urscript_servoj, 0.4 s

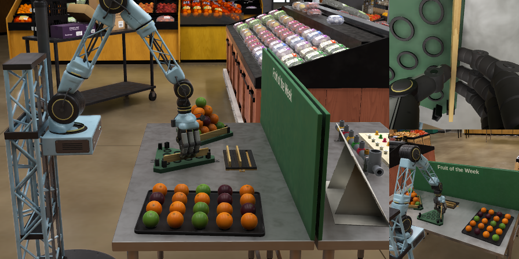R joints 5 22 2 127 -7 28 65, 568 -43 71, 4 -5 -100, 45 -89 6, 3, tips 0 -15 175, 30 11 178, 0 11 178, -30 11 178. Torso joints 486. Base. Camera 487 -2325 845, 5 96 -28, 100 -5 -1
servoj([0.0899, 0.3850, 0.0321, 2.2233, -0.1151, 0.4969, 1.1403])
rq_move(250)
set_thumb([0.000, -0.015, 0.175])
set_index([0.030, 0.011, 0.178])
set_middle([0.000, 0.011, 0.178])
set_ring([-0.030, 0.011, 0.178])
set_torso([0.486])
set_base([0.000, 0.000, 0.0000])

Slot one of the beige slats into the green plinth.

servoj([0.1015, 0.4170, 0.0465, 2.2275, -0.1389, 0.4633, 1.1641])
rq_move(255)
set_thumb([0.000, -0.003, 0.170])
set_index([0.030, 0.004, 0.175])
set_middle([0.000, 0.004, 0.175])
set_ring([-0.030, 0.004, 0.175])
